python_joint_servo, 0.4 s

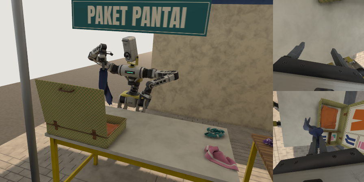R joints 127 37 -90 88 113 -93 -54, 467 -131 482, 29 20 -94, 89 30 34, 7. L joints 112 68 -124 117 96 -59 19, 407 258 168, 14 -24 -96, -42 -89 16, 90. Torso joints 454. Base. Camera 2054 746 808, -91 -31 -28, -34 94 6
right.servo_j([2.221, 0.639, -1.573, 1.529, 1.967, -1.625, -0.947])
right.gripper.move(0.007)
left.servo_j([1.959, 1.194, -2.167, 2.035, 1.676, -1.028, 0.339])
left.gripper.move(0.090)
torso.move(0.454)
base.move(0.000, 0.000, 0.000)

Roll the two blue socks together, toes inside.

right.servo_j([2.221, 0.639, -1.573, 1.529, 1.968, -1.625, -0.945])
right.gripper.move(0.006)
left.servo_j([1.889, 1.157, -2.153, 2.035, 1.641, -0.896, 0.667])
